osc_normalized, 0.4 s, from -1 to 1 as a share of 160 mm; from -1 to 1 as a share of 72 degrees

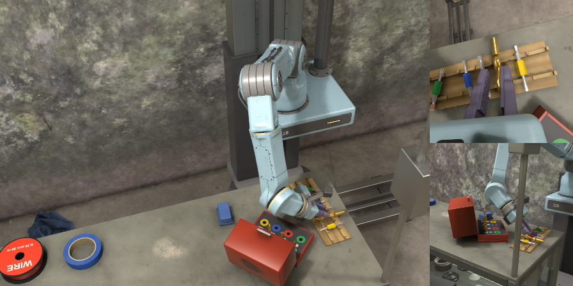R 519 -46 51, 1 77 -64, 100 -1 0, 17. Camera 1367 -521 1250, -71 14 -69, 25 96 -7

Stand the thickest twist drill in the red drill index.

[0.005, 0.016, -0.027, 0.000, 0.000, 0.000, 0.54]
